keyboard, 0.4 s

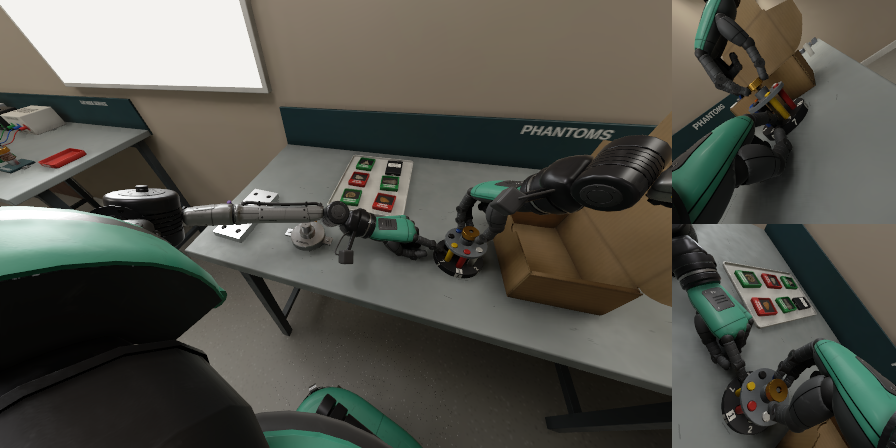R 249 346 302, 1 100 1, -24 -1 97, 25, tips 15 23 124, 24 65 126, 7 62 126, -10 40 66, -21 39 60. L 155 459 323, 46 89 -3, -88 46 7, 0, tips 33 -78 94, 30 -118 117, 5 -40 64, -10 -37 59, -22 -37 54. Base. Head 33 40. Camera 1294, -5 72 69, 100 7 0

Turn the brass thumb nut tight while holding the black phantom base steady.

R> f1 s1 k1 e11 x20 thumb 2 24 -6 index -2 -12 -4 middle -1 -5 -4 ring 0 0 -3 little 1 0 -3
